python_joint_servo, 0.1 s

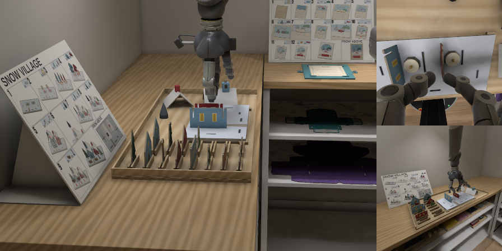R joints -25 44 -41 108 -131 -48 -105, 574 -90 99, -1 -7 -100, -16 -99 7, 12, tips 0 -18 175, 30 124 157, 0 17 178, -30 123 159. Torso joints 798. Base. Camera 524 1552 531, 7 -95 -31, -100 -7 -2
arm.servo_j([-0.428, 0.770, -0.714, 1.892, -2.283, -0.836, -1.830])
arm.gripper.move(0.012)
arm.move_thumb(0.000, -0.018, 0.175)
arm.move_index(0.030, 0.124, 0.157)
arm.move_middle(0.000, 0.017, 0.178)
arm.move_ring(-0.030, 0.123, 0.159)
torso.move(0.798)
base.move(0.000, 0.000, 0.000)

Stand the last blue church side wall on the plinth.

arm.servo_j([-0.516, 0.753, -0.763, 1.877, -2.271, -0.921, -1.593])
arm.gripper.move(0.013)
arm.move_thumb(0.000, -0.019, 0.175)
arm.move_middle(0.000, 0.016, 0.178)
arm.move_ring(-0.030, 0.125, 0.157)
